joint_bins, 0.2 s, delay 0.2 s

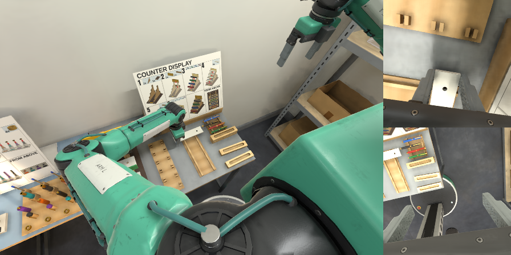R joints 74 53 -53 128 -83 115 -107, 437 -245 1254, 0 0 -100, 0 -100 0, 110. L joints 55 30 -92 86 60 -70 -25, 540 139 811, -1 0 -100, 100 6 -1, 40. Torso joints 806. Base. Camera 120 272 1580, 49 -25 -83, -39 -92 5

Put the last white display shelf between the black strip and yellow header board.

128 128 128 128 127 128 128 255 140 137 130 147 136 117 134 86 129 128 128 128
